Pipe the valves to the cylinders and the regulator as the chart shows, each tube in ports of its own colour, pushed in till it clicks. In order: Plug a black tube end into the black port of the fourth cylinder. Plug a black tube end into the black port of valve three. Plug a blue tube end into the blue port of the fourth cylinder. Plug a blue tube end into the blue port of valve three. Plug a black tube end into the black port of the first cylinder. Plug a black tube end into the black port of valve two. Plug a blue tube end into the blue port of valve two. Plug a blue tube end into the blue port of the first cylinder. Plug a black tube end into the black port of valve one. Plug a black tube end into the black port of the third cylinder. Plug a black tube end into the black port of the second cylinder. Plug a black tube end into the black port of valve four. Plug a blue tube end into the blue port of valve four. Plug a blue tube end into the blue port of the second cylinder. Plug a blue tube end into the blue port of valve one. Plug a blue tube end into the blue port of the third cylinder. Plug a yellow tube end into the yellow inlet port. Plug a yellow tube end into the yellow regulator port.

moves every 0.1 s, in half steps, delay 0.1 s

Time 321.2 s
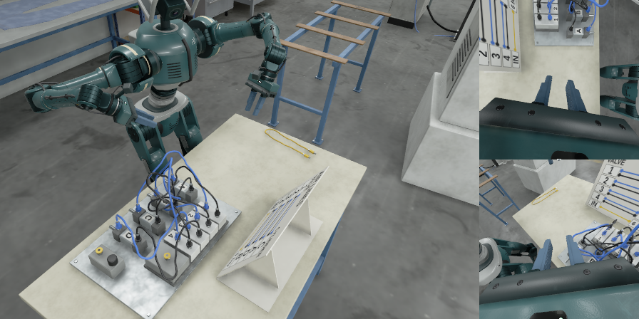C541 R441676495574560531539500408028e341671516 L528677524474594478438501578028e531631610

R497500500 L591500565525556456500e487484494
L594504568520558452500
R499500502 L593518566516556451500
R499498502 L587536561509552453500
L576560553504546460500e530492562
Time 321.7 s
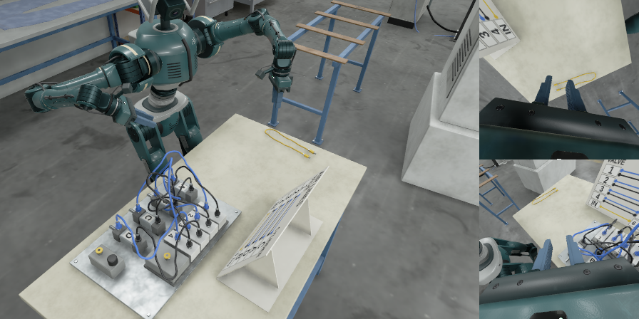C541 R440676496574560531539500408028e341671516 L552679541511599501485500599028e533627616

L567578548500540464500e530500562
L565590547499538466500e533512562
L566596545496540466500e534520563
L568600546492540468500e541542571
L567600548489540468500e546568583
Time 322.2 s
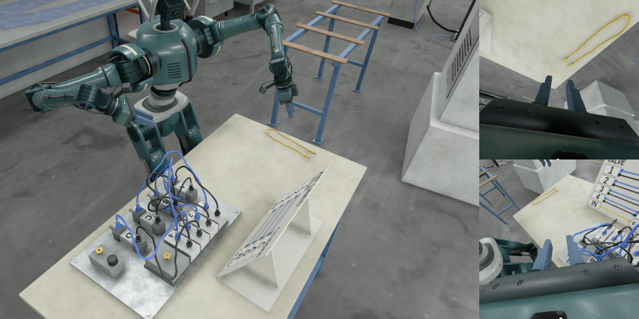C541 R440676496574560531539499408028e341671516 L571702554542590490524500597028e543632633

R500500500500500503500 L565600547485540468500e544588592
L565596544483540466500e534594591
R500500500500500500500 L566596542482540468500e521592589
L563596540481538472500e510600580
L552590528485528480500e503590557
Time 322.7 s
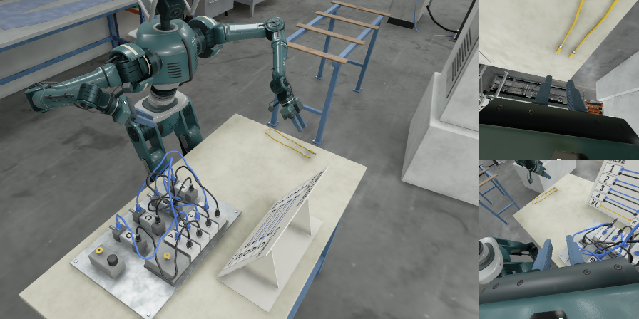C541 R440676496573561531539500408028e341671516 L589728566557572460557500582028e551657656

L540578517490518487500e498576524
L526558503493510492500e499550502
L515538497e499530492
L508518496
hold
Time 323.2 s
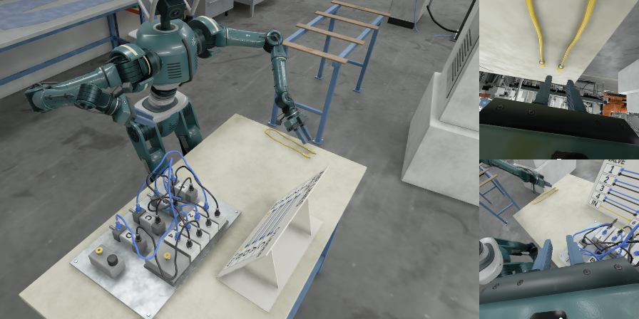C541 R440676496573561531539500408028e341671516 L596745569557564449567500574028e550669658

hold
hold
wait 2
L500498497
hold
hold
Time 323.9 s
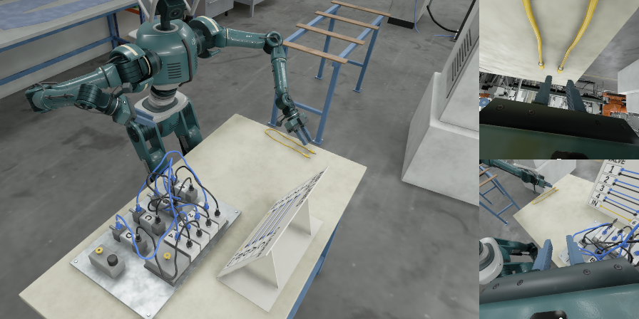C541 R440676496573561531539500408028e341671516 L596745569557564449567500574028e550669658

hold
L508506493
L517512485
L525520482
L527526478
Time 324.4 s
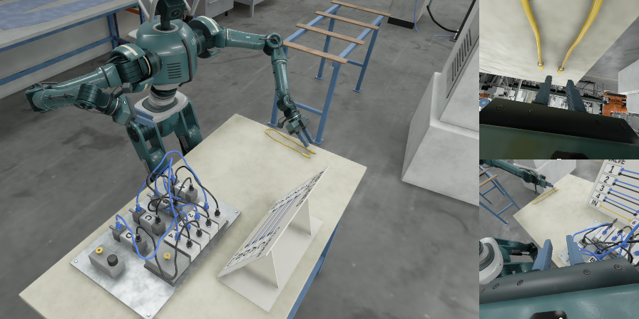C541 R440676496573561531539500408028e341671516 L600747566557564449567500574028e551670654

L520530485
L508528493
L501520498
L502512501
L500506500
